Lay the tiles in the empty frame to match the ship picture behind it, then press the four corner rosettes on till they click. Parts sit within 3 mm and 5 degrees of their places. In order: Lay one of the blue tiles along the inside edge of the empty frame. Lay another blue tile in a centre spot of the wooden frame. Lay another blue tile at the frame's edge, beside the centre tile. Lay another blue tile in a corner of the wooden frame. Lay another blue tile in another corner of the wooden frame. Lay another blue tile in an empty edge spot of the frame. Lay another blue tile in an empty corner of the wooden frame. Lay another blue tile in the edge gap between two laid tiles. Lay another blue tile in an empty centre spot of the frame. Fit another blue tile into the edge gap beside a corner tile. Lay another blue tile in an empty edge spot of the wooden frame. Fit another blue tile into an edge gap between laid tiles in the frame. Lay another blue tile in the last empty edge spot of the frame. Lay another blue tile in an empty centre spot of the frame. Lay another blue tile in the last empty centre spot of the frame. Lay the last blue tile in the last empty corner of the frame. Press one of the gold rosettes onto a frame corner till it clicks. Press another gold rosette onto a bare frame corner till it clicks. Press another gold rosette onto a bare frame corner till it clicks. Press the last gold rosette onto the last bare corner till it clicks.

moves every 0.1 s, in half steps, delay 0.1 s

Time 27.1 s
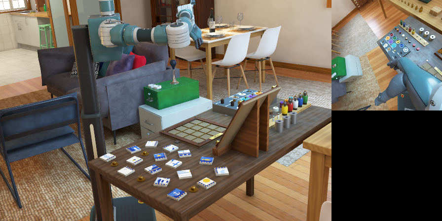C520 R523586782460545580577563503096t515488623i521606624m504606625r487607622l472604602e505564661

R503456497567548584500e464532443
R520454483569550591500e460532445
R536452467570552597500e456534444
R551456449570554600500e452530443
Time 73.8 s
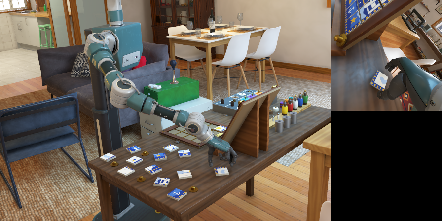C520 R545691613499600500600501504070t515504625i524589626m506589626r490540566l478539559e447611628

R499498506
hold
R499498506
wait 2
R499520506t500504500i500495500m500494500
R499542506t500510500i500490500m500489500
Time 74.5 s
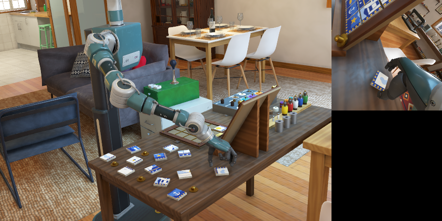C520 R545691613499600500600501504070t515504625i524589626m506589626r490540566l478539559e447611628

R497546507t500511500i500490500
R499526506t500503500i500496500
R498510504t500503500i500497500m500499500
Rt501503500m500497499
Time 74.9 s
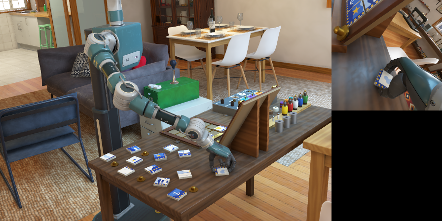C520 R545698614499600500600501504053t514512625i524580626m506580626r490540566l478539559e449615631

Rt501510499i499495499m500495499r500501498l501500498
Rt501515498i499493499m500492498r500500497
Rl501500497
Rt501515498i500492499m500491498r500500497
Rr500500497l501500497
Rr500500497
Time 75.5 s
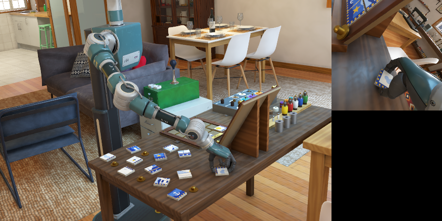C520 R545698614499600500600501504051t515513624i524579625m507578625r490540563l479539557e450615632

hold
R498490504m499492499r500500497l500500498
R496470505e492480481
R487446513500490500500e476470468
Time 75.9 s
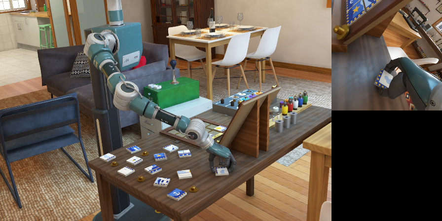C520 R545698614499600500600501504050t515513624i524578625m507578625r491540560l479539554e449615631

R470434530500472500500r499501498l500501499e456468460
R450444551500452500500
R434468564500438500500
R430488571501430502500r500502499l500501499
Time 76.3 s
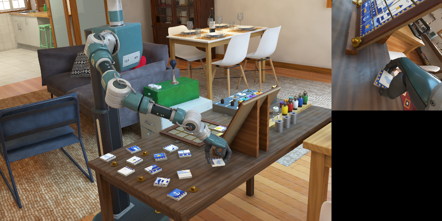C520 R540688619499600499598501521050t515513624i524578625m506578625r490540557l479540552e441609624

R428498575501426502500
R432498577503424501500
R437500579503424501500e488506501
R448500581501424502500e508504504
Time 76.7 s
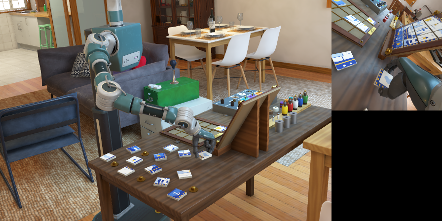C520 R526686633499600499576501564050t515513624i524578625m506578625r490542556l478541551e433611622

R460500587500424500500e523504509
R473500593500424500500
R485500592501424502500
R497500596501424502500
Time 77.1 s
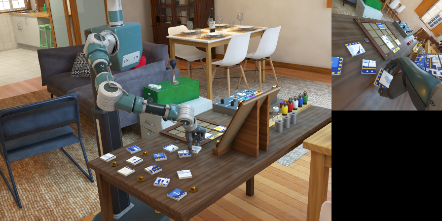C520 R517687649500600499534501594050t515513624i524578625m506578625r490542556l478541551e435612623

R510498597501424502500
R518498599501426502500e595504552
R525500599501426502500e603500563
R529500596500430500500e601498572
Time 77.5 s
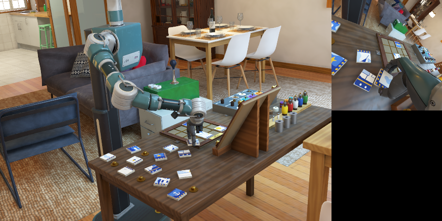C520 R519687670499600500476500597050t515513624i524578625m506578625r490542556l478541551e456613634

R529502594500434500500
R525506580500442500500
R519518564500454500500
R512526543500470500500
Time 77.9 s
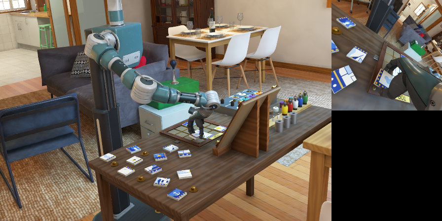C520 R524687685499600500440499580050t515513624i524578625m506578625r490542556l478541551e469613646

R505532521500486500500
R500524507
R498512501
R498502501499500498500t500515498m500492498r500501499l500501499
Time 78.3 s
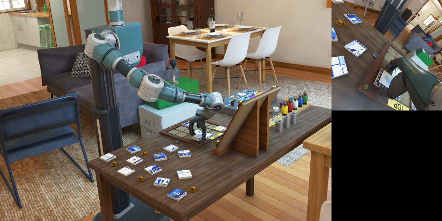C520 R526693691499600501430499571050t515513624i524578625m506578625r490542556l478541551e474616655

hold
hold
R499498503
hold
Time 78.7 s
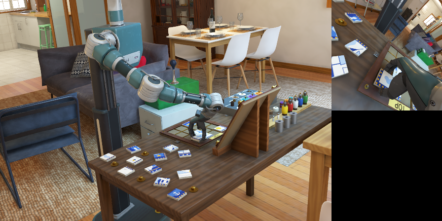C520 R526693690500600500430500571050t515513624i524578625m506578625r490543555l478542550e474616655

R499500503t500508500i499496500m500496500
Rt501500500i500500501m500499500
R498502501t500499500i500501500m500501500
R498502501t500499500i500502500m500502500
R498500501t500498500i500502500m500503500
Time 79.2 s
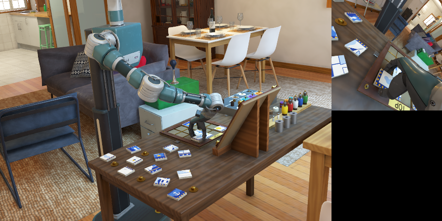C520 R526694690500600500430500571053t515511624i524579626m507579626r490543555l478542550e474616655

R498496501t500498500i500503500m500503500
R496484501t500493500i500508500m500509500r500498504l500498503
R489466498t500494500i500508500r500499503l500499503
R466460489500502500500r500498507l501498506
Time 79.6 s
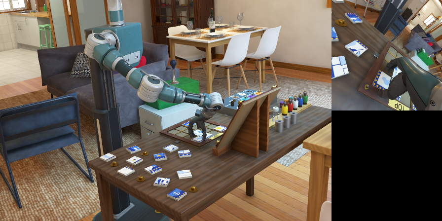C520 R525691690500600500430500571067t515505625i524587626m507587626r490541558l478541553e473615652

R432470474500504500500r500499504l501499503e444488424
R401486463500506500500l501498503e421492411
R387494458500506500500r500500502l501499503
R389500461501506502500
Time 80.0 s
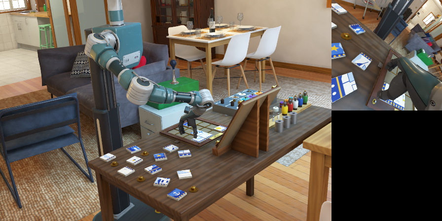C520 R511687684500600500432500573070t515504624i524589626m507589626r490540562l479539556e463613640

R402506465r500500502
R424512474499504503500r500500502l500500501
R447522483l500500501
R470520491500502500500r500500502
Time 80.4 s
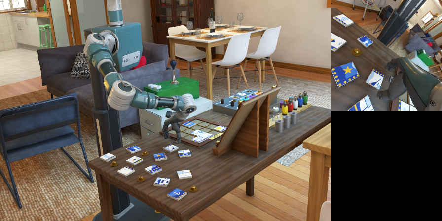C520 R493688678499600500434499575070t515504624i524589626m507589626r490540565l479539559e446613628

hold
hold
hold
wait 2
R500500500
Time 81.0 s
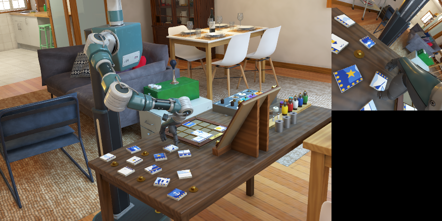C520 R490690677499600500434499575070t515504624i524589626m507589626r490540566l479539559e442614627

hold
hold
hold
R500524500t500505500i500496500m500494500
R502544499500498500500t500511500i500490500m500489500
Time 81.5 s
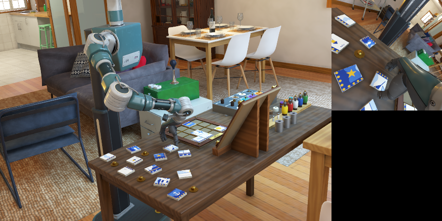C520 R490691676500600500434499575070t515504624i524589626m507589626r490540566l479539559e442614627

R500546500t500507500i500494500m500493500
R501528502t500505500i500499500m500498499r500500499
Rt501500500i500498500m500499500r499500500
R498504501t500503500i500496500m500499500
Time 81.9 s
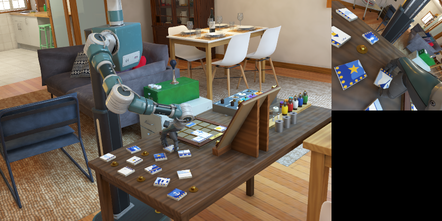C520 R491698676499600501434499575055t515512624i524582626m507581625r490540566l479539559e443618630

Rt500501500i500500499
Rt500507499i499498499m500496499r500500499l500500499
Rt501512499i499495500m500494499r500500497l501500497
Rt501515499i499493500m500493499
Rt501514499r500500497
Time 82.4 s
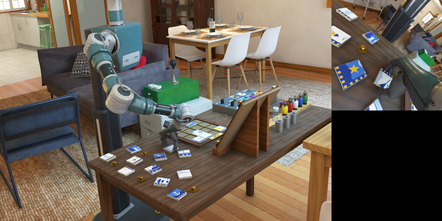C520 R491698676500600501434499575052t515513624i523580625m507580625r490540565l479539558e443618630

Rt501515498i500492499m500491498r500500497l501500497
hold
R499492503r500500497
R499472503r500501497l500500498e502482489
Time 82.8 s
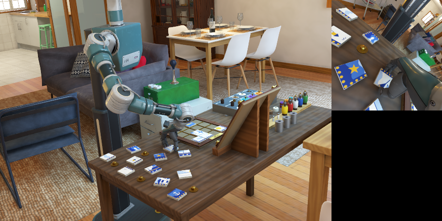C520 R491698676500600500434499575050t515514624i524579625m507579625r490540561l479539555e443618630

R510450515500508500500
R525438536498522501500
R542446566500538500500m499492499r500501498l500501499
R557468585500552500500
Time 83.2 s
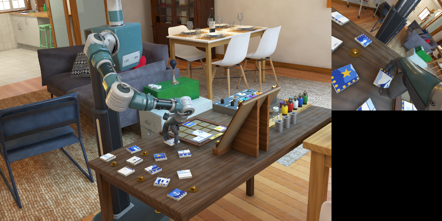C520 R495688682499600500444500583050t515514624i524579625m507579625r490541558l479539553e445614628

R564490595500560500500
R568498597500562500500r500501499l500501499e530522530
R566500598500562500500e534518533
R566500598499562498500
